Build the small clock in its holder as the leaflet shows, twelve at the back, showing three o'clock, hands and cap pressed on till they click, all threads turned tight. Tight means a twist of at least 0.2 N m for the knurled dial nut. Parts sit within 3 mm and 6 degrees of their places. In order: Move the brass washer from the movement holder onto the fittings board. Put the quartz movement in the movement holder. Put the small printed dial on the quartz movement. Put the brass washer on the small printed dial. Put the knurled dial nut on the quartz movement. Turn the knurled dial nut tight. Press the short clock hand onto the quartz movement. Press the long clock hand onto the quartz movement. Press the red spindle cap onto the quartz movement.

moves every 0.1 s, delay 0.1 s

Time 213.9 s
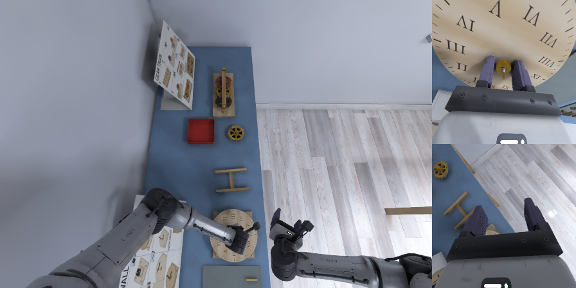C569 R568688250538564566586500450071e626630213 L520735230501600500525500403036e455645255 E500569

hold
hold
L500500500500478500500
L501500500500455500500
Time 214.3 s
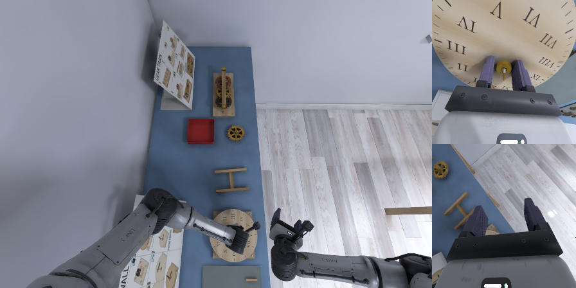C569 R568688250539564566586500450071e626629213 L521735231501600501536500407036e454645254 E500569

L499500499500445500500
L500500500500444500500
L500500500500444500500
L500501500500444500500
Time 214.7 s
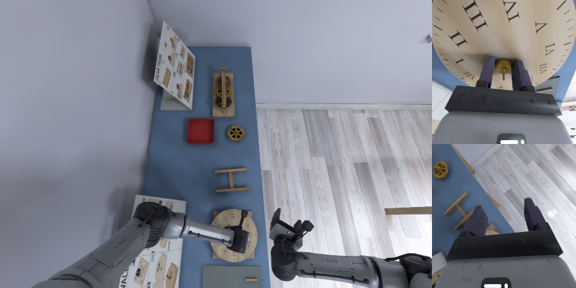C569 R568688250538564566586500450071e627629213 L521735231500600501588500452036e450650246 E500569

L500500500500445500500
L500500500500444500500
L500500499501444501500
L500500499501445501500
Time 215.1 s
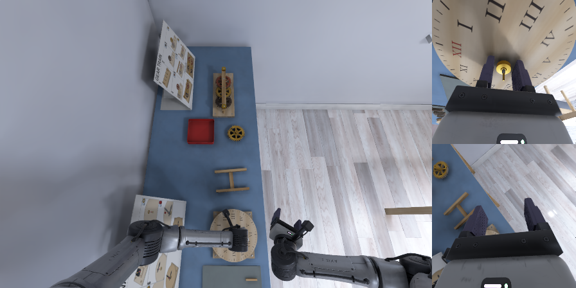C569 R568688250538564566586500450071e627630213 L520735231500600500595500531036e446655233 E500569

L500500500500445500500
L500500500500444500500e501505472
L500500500501444500500
L501500500501445500500
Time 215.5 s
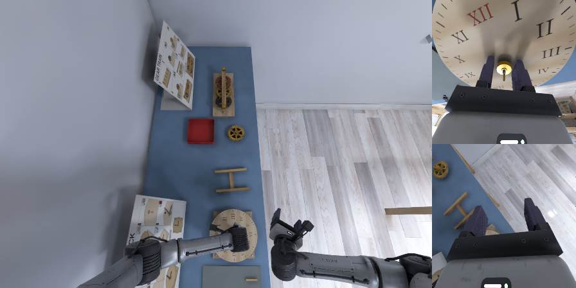C569 R568688250538564566586500450071e627630213 L520735231499600500543501590036e446658220 E500569

L501500499500445500500
L500500499500445500500
L500500500500444500500
L500500500500444500464
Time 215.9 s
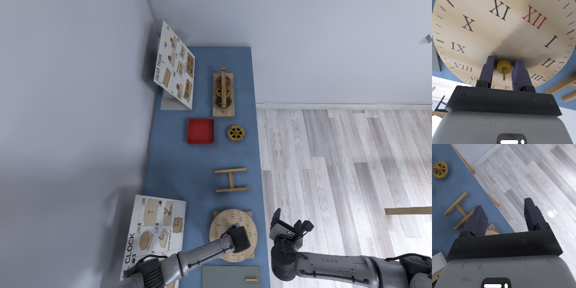C569 R568688250539564566586500450071e626629213 L520735231499600499465501594036e449658207 E500569

L501500500500444500500
L501500500501452501500
L500500500501491501500
L500500500500533500500e488504520
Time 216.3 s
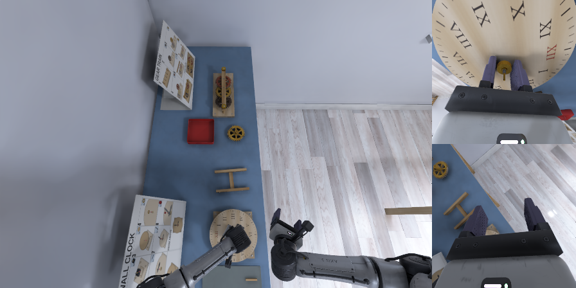C569 R568688250539564566586500450071e627629213 L521735231500600499412500548026e455657194 E500569

L499500500500555500500
L499500500500559500500
L500500500500560500500
L500500500500559500500
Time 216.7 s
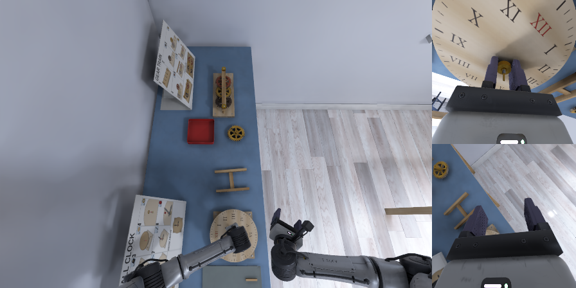C569 R568688250538564566586500450071e627629213 L520735231499600499480500598024e448658208 E500569

L500500500500558500500
L500500500500559500500
L500500500500559500500
L500500500500559500500
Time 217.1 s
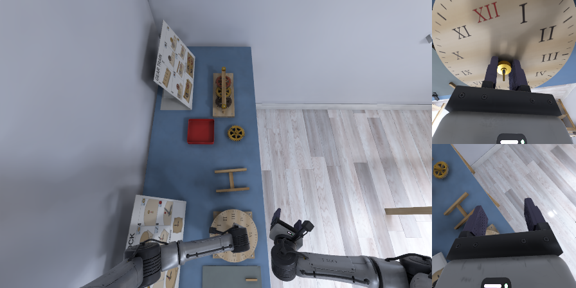C569 R568688250538564566586500450071e627629213 L520735231499600500552500585024e446658218 E500569

L500500500500559500500e500492536
L500500499500558500500
L500500499500558500500
L500500499500559500500
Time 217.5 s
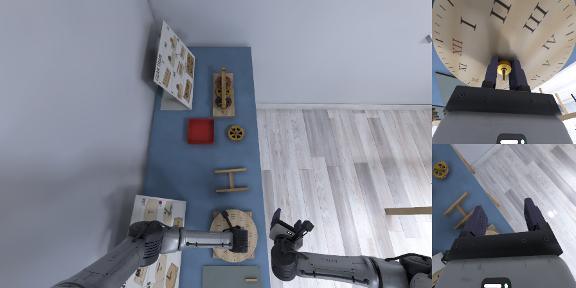C569 R568688250539564566586500450071e627630213 L520735231499600502598500517024e446655233 E500569

L500500499499559500500
L500500499499558500500
L500500499500558500500
L500500499500558500511
